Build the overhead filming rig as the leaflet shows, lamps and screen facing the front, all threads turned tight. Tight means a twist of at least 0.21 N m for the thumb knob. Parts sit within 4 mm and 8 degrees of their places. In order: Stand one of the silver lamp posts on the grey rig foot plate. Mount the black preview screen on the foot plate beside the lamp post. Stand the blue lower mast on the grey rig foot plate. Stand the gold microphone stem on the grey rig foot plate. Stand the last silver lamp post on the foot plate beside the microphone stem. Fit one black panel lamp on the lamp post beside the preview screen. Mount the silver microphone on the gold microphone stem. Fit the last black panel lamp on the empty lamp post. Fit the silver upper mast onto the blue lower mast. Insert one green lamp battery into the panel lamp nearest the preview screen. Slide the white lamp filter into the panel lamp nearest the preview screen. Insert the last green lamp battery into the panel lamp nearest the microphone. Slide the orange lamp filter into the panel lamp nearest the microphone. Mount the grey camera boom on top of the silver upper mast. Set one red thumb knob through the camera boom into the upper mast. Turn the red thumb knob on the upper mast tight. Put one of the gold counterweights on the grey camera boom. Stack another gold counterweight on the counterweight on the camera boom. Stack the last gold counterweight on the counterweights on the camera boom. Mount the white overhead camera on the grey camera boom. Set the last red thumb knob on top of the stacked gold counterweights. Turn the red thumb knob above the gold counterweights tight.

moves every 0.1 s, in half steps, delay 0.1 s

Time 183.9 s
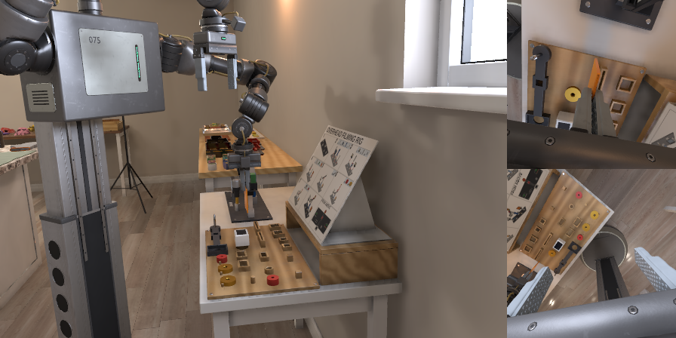C512 R477498512500600500447500415110e420398490 L486586615500600500599500513003e499487670

L472476610
L476468606
L485460600
L501446579
L517436556
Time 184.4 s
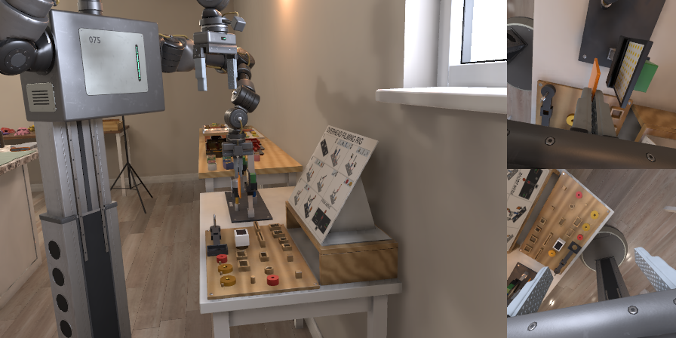C512 R477498512500600500447500415110e420398490 L480578640500600500599500513003e477471692

L523452530
L522478515
L515496505
hold
L501500501
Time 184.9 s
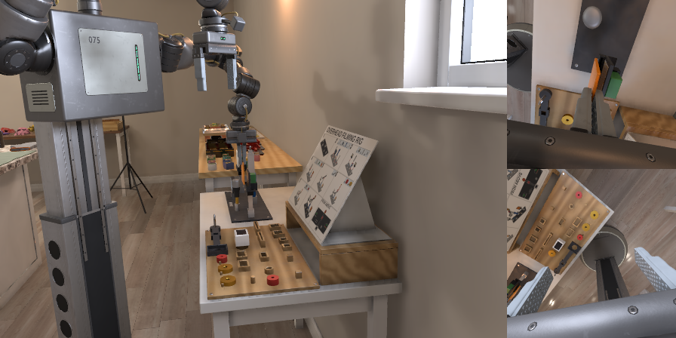C512 R477498512500600500447500415110e420398490 L484571646500600500599501513003e471467696

hold
hold
L501500499
L507502499
L511504500
